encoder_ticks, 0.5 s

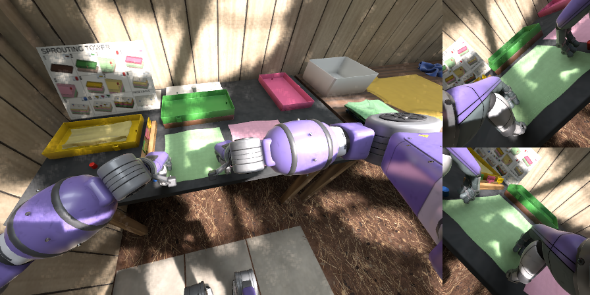R joints 93 44 -94 127 25 -78 80, 446 -84 26, 2 -4 -100, 98 17 1, 40, tips 15 19 125, 21 74 125, 4 74 125, -13 75 122. L joints 60 44 -56 128 19 -85 56, 448 117 27, 2 4 -100, -99 14 -2, 40, tips 15 -19 124, 21 -74 125, 4 -74 126, -12 -74 122. Torso joints 406. Base. Camera 169 -16 480, 61 -13 -78, -21 -98 0
3107,2553,981,3494,2330,1158,2956,40,15,19,125,21,74,125,4,74,125,-13,75,122,2734,2550,1409,3510,2263,1085,2690,40,15,-19,124,21,-74,125,4,-74,126,-12,-74,122,406,0,0,2048

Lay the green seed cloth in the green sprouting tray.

3109,2543,981,3481,2336,1153,2948,40,15,19,125,21,74,125,4,74,125,-13,75,122,2741,2540,1403,3501,2254,1076,2683,40,15,-20,125,21,-74,125,4,-74,125,-12,-74,122,406,0,0,2048
